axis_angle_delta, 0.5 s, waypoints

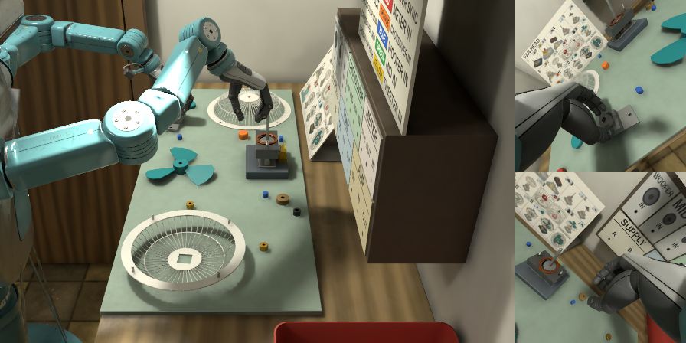R 681 -33 1027, 0 0 -100, 98 -20 0, 24, tips 15 28 124, 24 66 125, 6 66 126. L 557 363 859, 0 0 -100, -97 26 0, 36, tips 15 -22 125, 24 -72 126, 7 -72 125. Base. Camera 367 -1223 1671, 23 81 -54, 96 -26 1

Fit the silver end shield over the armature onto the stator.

right position: 0.0 0.0 0.0; gripper: 2.4; thumb: 0.0 0.0 0.0; index: 0.0 0.0 0.0; middle: 0.0 0.0 0.0
left position: -0.1 0.0 -0.2; rotation: -0.76 0.65 0.03 0.5; gripper: 2.3; thumb: 0.0 -0.7 0.0; index: 0.0 0.6 0.0; middle: 0.0 0.5 0.0
base: 0.0 0.0 0.0
